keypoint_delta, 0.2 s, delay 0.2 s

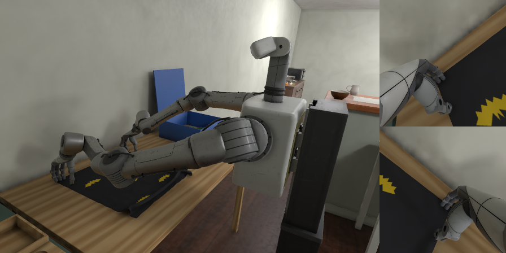R -314 625 1385, 9 99 -5, -89 10 44, 66, tips 12 10 134, 25 92 135, 7 92 135, -11 92 132. L -517 625 1025, 9 99 -5, 84 -10 -53, 65, tips 12 -11 134, 25 -91 136, 7 -92 136, -11 -93 131. Base. Camera 1426, 2 31 95, 100 -7 0

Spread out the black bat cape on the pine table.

R497503502504498497496500501t500500500i501500500m499502500 L497502502504500497497501501t500499500i500499500m499498500r500500500
